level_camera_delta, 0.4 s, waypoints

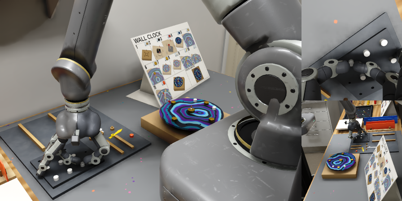R -197 503 624, -5 100 0, -99 -5 -10, 5, tips 0 -16 158, 30 105 171, 0 13 160, -30 105 171. Base. Camera 529, 0 44 90, 100 1 0

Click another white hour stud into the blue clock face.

R505484502500500500495t500504498i500494504m500495498r500494504 B500500500
